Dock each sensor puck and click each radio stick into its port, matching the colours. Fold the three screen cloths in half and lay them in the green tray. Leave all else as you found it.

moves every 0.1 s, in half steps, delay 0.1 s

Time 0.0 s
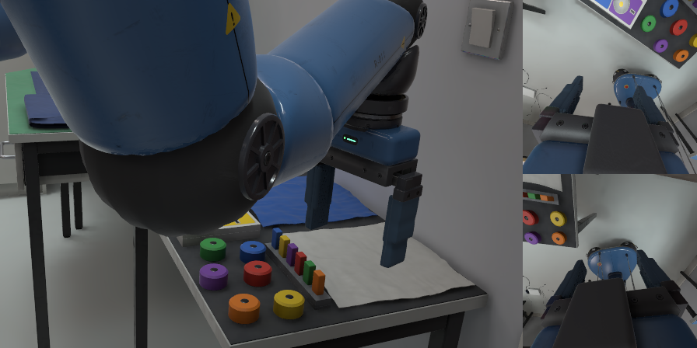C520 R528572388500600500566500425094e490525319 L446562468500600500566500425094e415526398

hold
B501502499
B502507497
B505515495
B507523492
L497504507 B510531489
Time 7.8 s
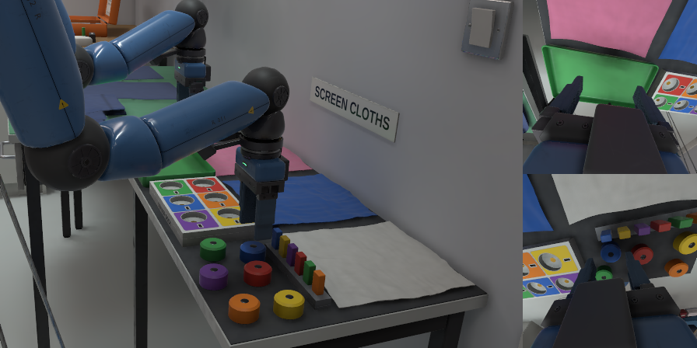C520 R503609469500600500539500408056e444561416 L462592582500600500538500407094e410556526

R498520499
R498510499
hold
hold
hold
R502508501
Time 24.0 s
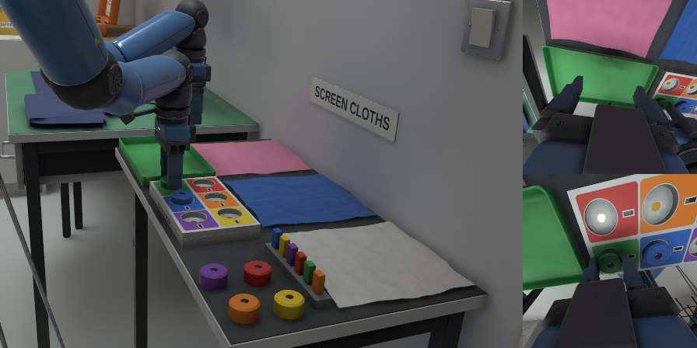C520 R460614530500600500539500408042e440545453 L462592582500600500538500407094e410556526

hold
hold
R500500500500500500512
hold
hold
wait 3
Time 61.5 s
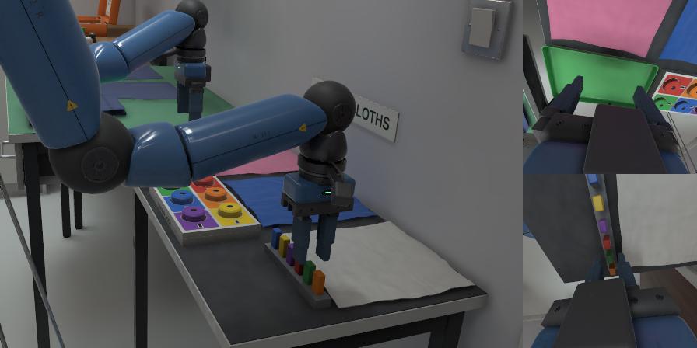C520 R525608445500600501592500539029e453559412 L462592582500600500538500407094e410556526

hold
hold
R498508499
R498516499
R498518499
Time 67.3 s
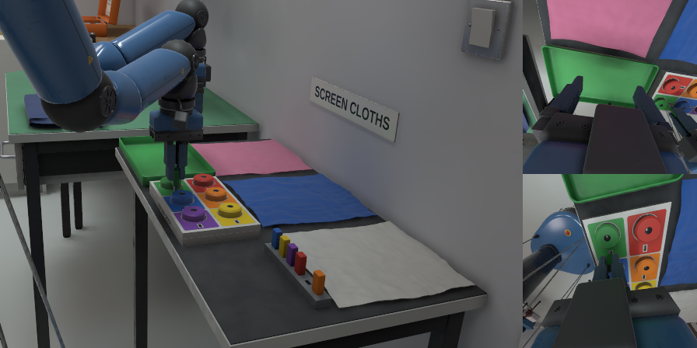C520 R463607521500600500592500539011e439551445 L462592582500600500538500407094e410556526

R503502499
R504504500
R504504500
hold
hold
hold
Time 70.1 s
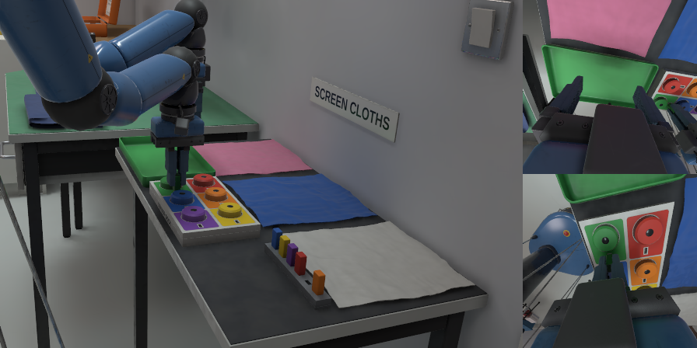C520 R464610522500600500592500539011e440550446 L462592582500600500538500407094e410556526

R501522498
R501526498
R501528498
R501526498
R501522498
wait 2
R501514498
R501506498
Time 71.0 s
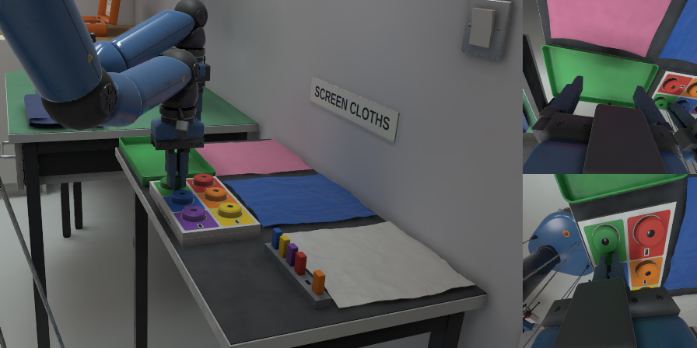C520 R464611522500600500592500539011e440550446 L462592582500600500538500407094e410556526

R501500498
R501494498
hold
hold
R500496500
R500498500500500500516
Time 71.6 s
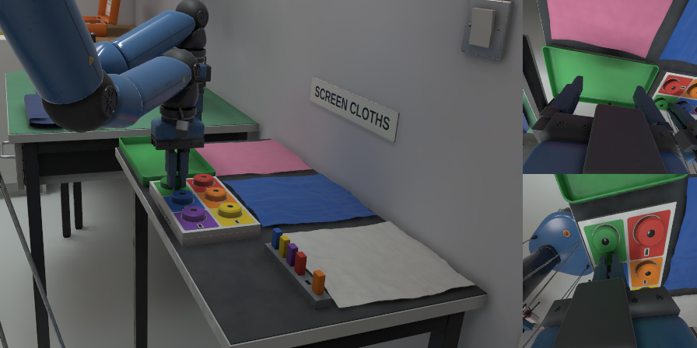C520 R464611522500600500592500539011e440551445 L462592582500600500538500407094e410556526

hold
hold
hold
hold
hold
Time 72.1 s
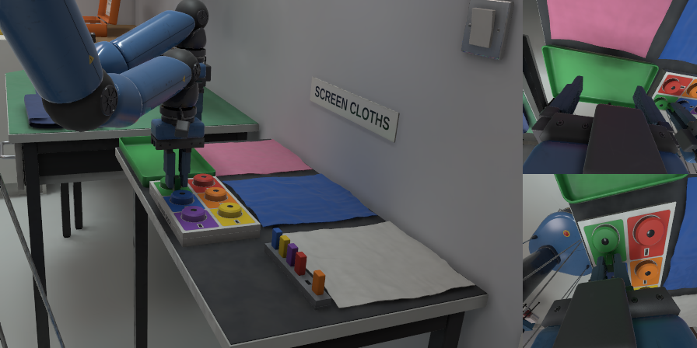C520 R464611522500600500592500539025e440550445 L462592582500600500538500407094e410556526

hold
hold
R498484499
R502468496
R510462487
R522464472
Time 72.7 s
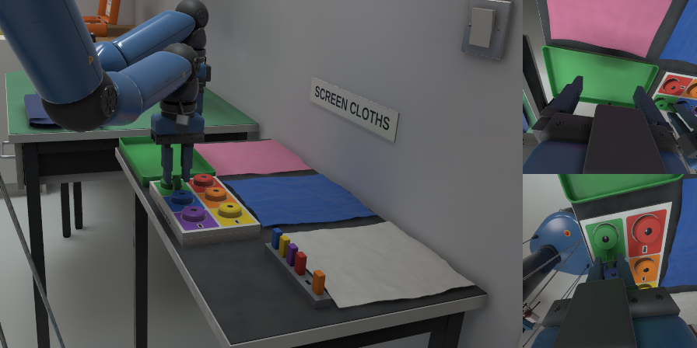C520 R464607521500600500592500539027e440551445 L462592582500600500538500407094e410556526

R539478453
R554496436
R559502429
R559502429
R559502429
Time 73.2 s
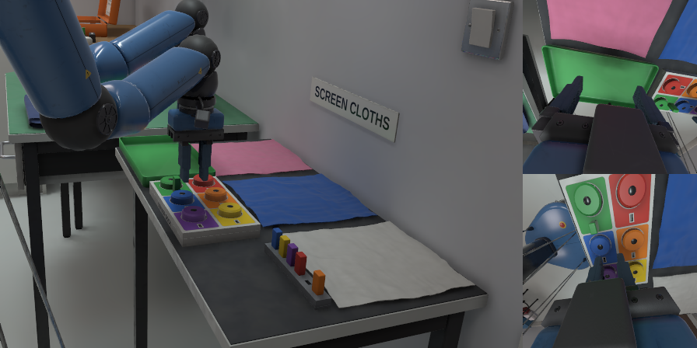C520 R475603508500600500592500539027e442555436 L462592582500600500538500407094e410556526

R559502429
R559502429
R559502429
R559502429
R559500429
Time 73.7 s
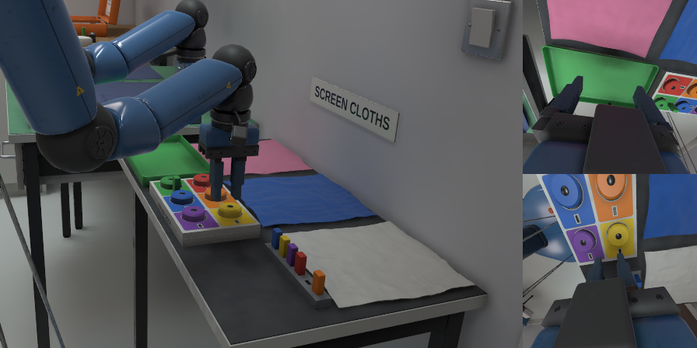C520 R492603488499600500592500539027e445558425 L462592582500600500538500407094e410556526

R559502429
R559502429
R559500429
R559500429
R556502430
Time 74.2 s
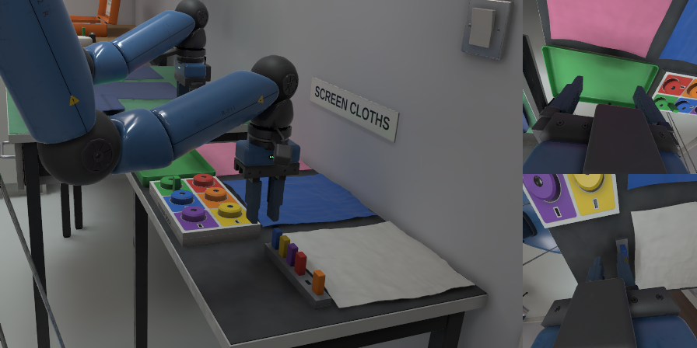C520 R508604469499600500592500539027e448559418 L462592582500600500538500407094e410556526

R552504437
R543512448
R533524462
R519534480
R507536494
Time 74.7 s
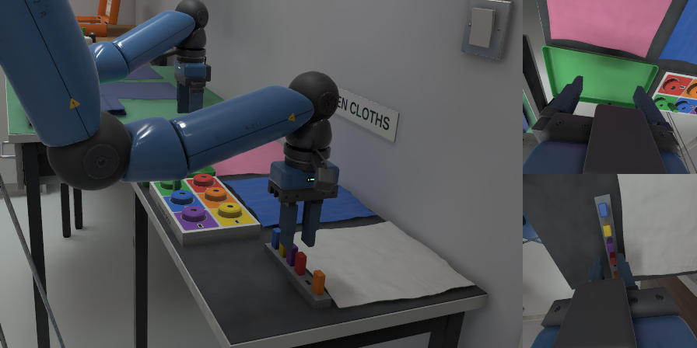C520 R521607453499600500592500539027e452559414 L462592582500600500538500407094e410556526

R500530500
R498520499
R498510499
hold
hold
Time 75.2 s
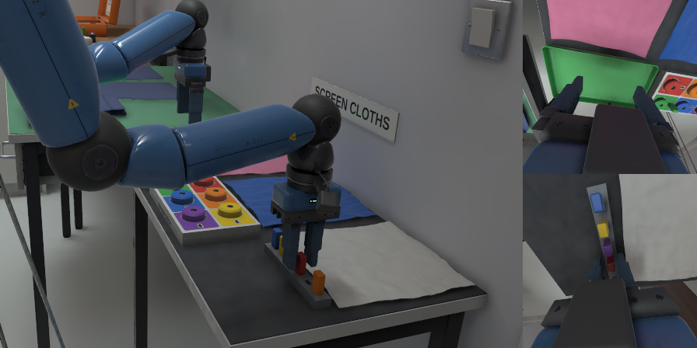C520 R522614452500600500592500539027e452559414 L462592582500600500538500407094e410556526

hold
R500498500500500500473
hold
hold
R500500500
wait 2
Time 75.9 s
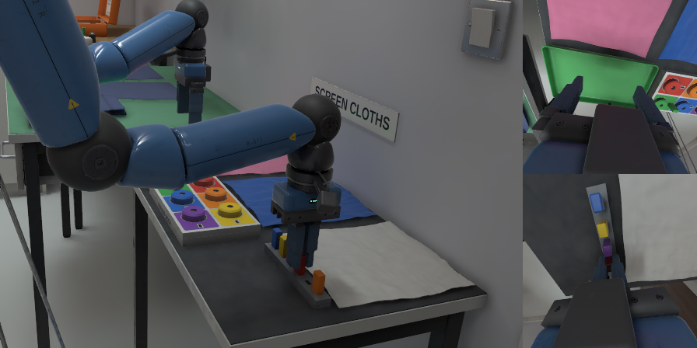C520 R522614452500600500592500539011e452559414 L462592582500600500538500407094e410556526

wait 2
R498486499
R498470499
R498452499
R498442506
R488444525
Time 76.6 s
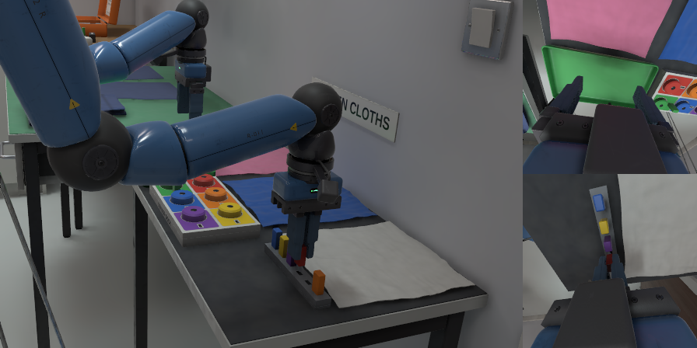C520 R522608452500600500592500539011e452559414 L462592582500600500538500407094e410556526

R474458548
R462478567
R457494580
R455500583
R453500583
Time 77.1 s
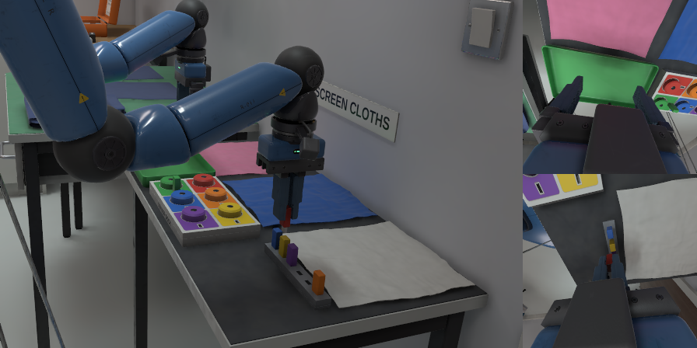C520 R514599466500600499592500539011e452558419 L462592582500600500538500407094e410556526

R453500583
R453500583
R453500583
R455502583
R455500583
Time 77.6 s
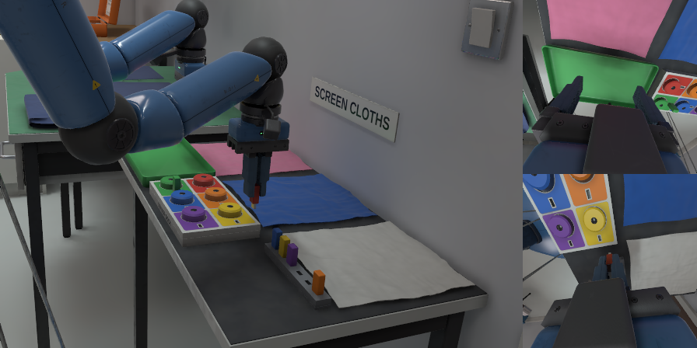C520 R501599489500600499592500539011e451555429 L462592582500600500538500407094e410556526

R453500583
R453500583
R453500583
R457500580
R458500576
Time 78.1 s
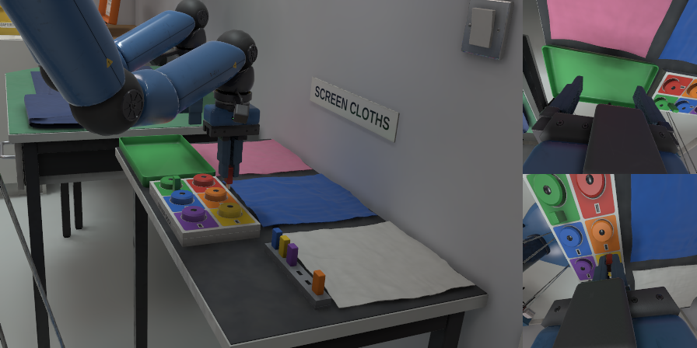C520 R489599512500600499592500539011e450549443 L462592582500600500538500407094e410556526

R463504565
R470512553
R483526532
R493534512
R499528502
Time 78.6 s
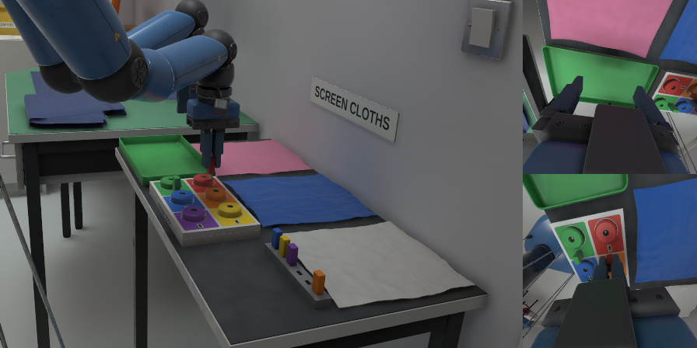C520 R480603528500600499592500539011e449541455 L462592582500600500538500407094e410556526

R501520498
R501510498
hold
hold
R500500500
R500502500
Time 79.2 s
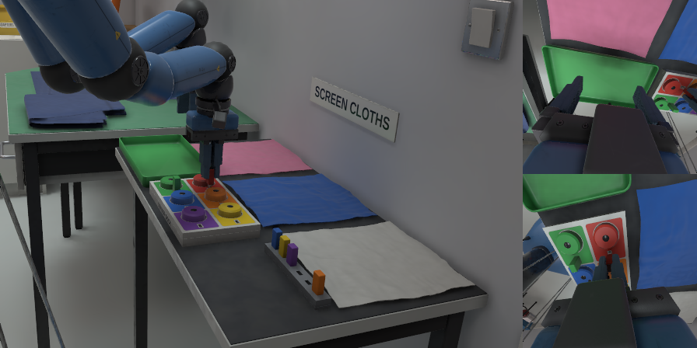C520 R480607528500600500592500539011e449541455 L462592582500600500538500407094e410556526

R500504500
R500506500
R500506500
R500506500
hold
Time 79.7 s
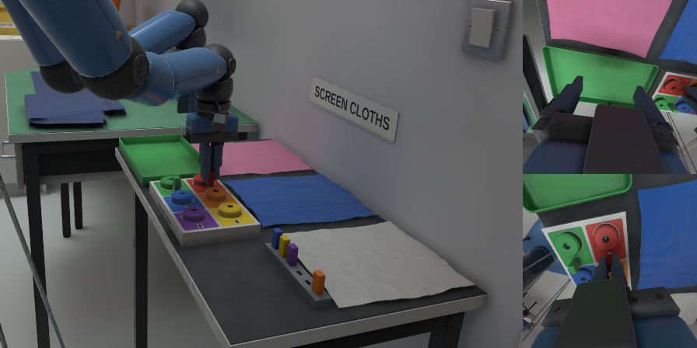C520 R480609528500600500592500539011e449541455 L462592582500600500538500407094e410556526

hold
R500510500
R500516500
R501518498
R501520498
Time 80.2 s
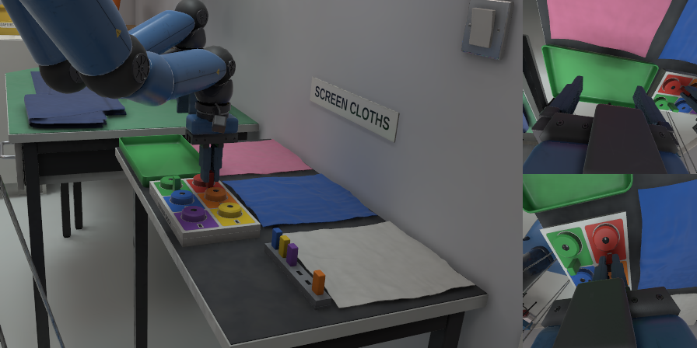C520 R480610528500600500592500539011e449540456 L462592582500600500538500407094e410556526

R501524498
R501528498
R501530498
R501528498
R501524498
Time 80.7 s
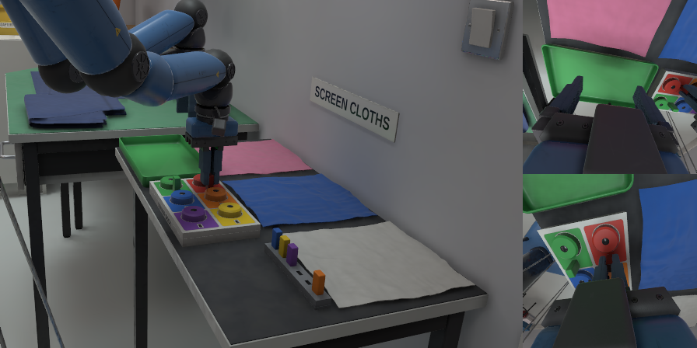C520 R480611528500600500592500539011e449540456 L462592582500600500538500407094e410556526

hold
hold
R501514498
R501506498
R500500500
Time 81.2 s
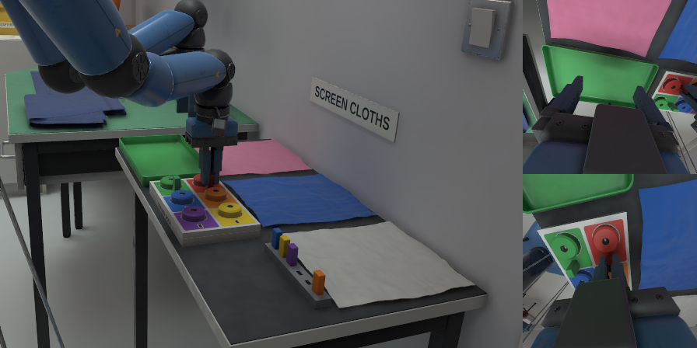C520 R480611528500600500592500539011e449540456 L462592582500600500538500407094e410556526

R500494500
hold
hold
R500496500
R500498500500500500516
hold
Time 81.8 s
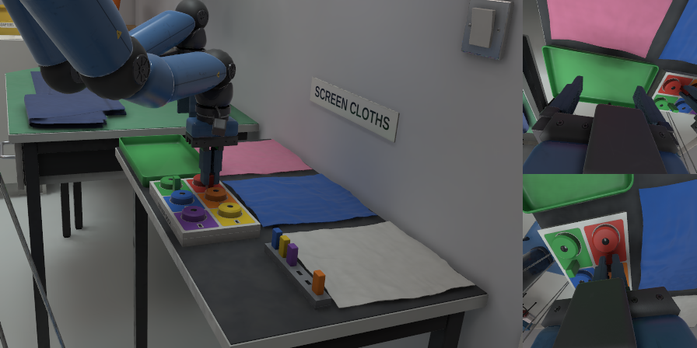C520 R480611528500600500592500539011e449541455 L462592582500600500538500407094e410556526

hold
hold
hold
hold
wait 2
R498486499
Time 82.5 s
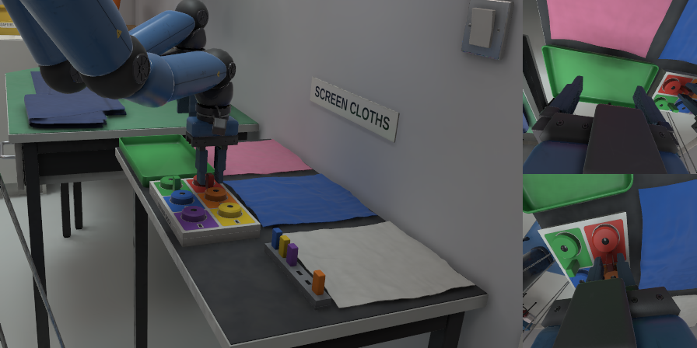C520 R480611528500600500592500539027e449541455 L462592582500600500538500407094e410556526

R502468496
R509462482
R521466463
R535480441
R546494424
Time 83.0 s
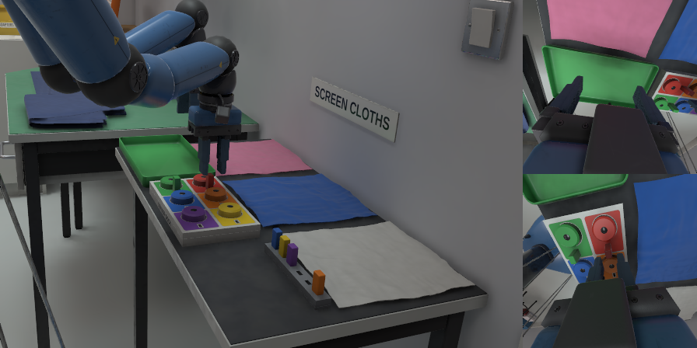C520 R482603525500600500592500539027e449544452 L462592582500600500538500407094e410556526

R549502416
R549504416
R550504414
R549502416
R549502416
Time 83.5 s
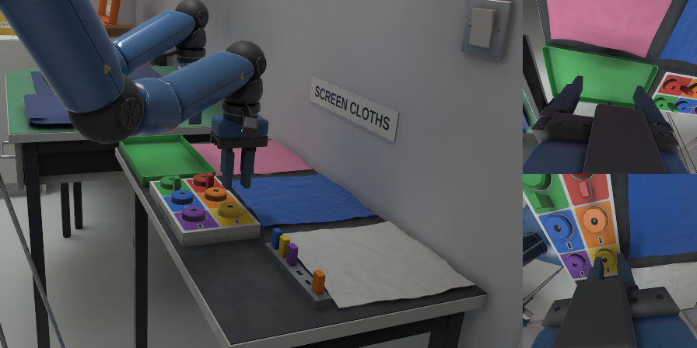C520 R495603502499600500592500539027e451552436 L462592582500600500538500407094e410556526

R549502416
R548502418
R546504424
R539512436
R529522449
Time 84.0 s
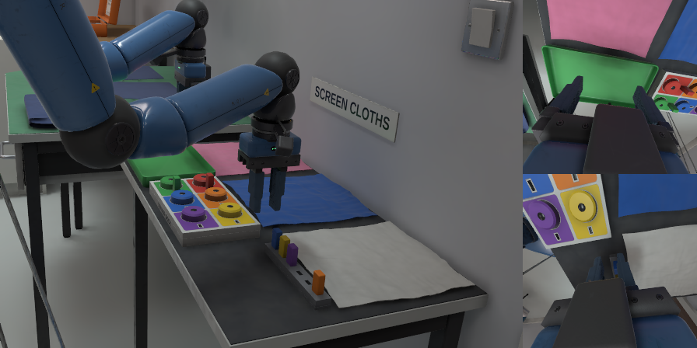C520 R509604480499600500592501539027e452556425 L462592582500600500538500407094e410556526

R517534470
R506538490
R501532498
R499522502
R497512501
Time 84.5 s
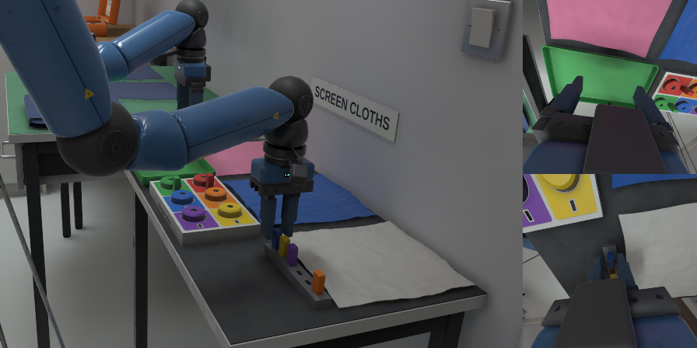C520 R513612473499600500592501539027e452557421 L462592582500600500538500407094e410556526

hold
hold
R500498500
hold
hold
R500500500500500500473
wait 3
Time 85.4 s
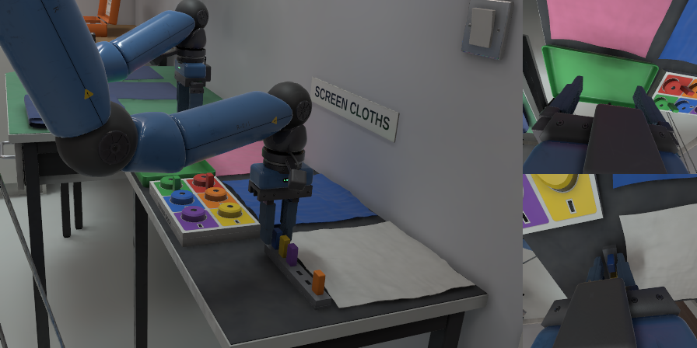C520 R513614473500600500592500539027e452557421 L462592582500600500538500407094e410556526

hold
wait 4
R498500499500500500500
hold
hold
R498486499
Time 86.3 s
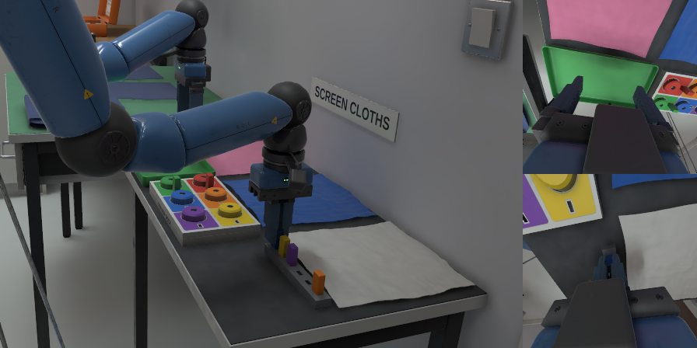C520 R513614473500600500592500539011e452557421 L462592582500600500538500407094e410556526

R498472499
R498454499
R497444501
R482444512
R463454526
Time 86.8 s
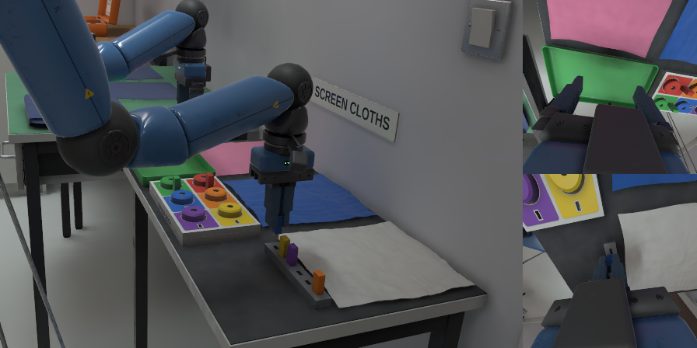C520 R513605473500600500592500539011e452557422 L462592582500600500538500407094e410556526

R447474541
R432492550
R424500553
R424502553
R426502554
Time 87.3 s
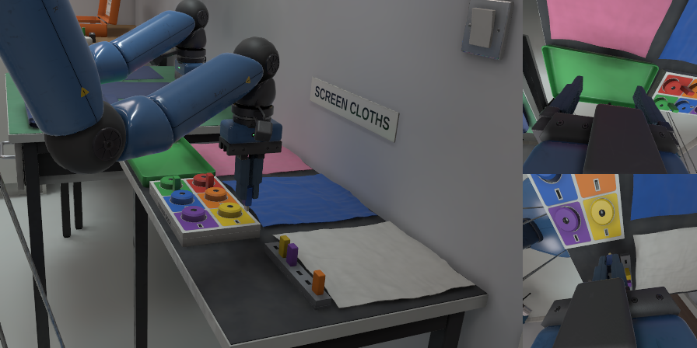C520 R497599484500600500592500539011e447558425 L462592582500600500538500407094e410556526

R429502553
R432500550
R435502547
R443510539
R455516531
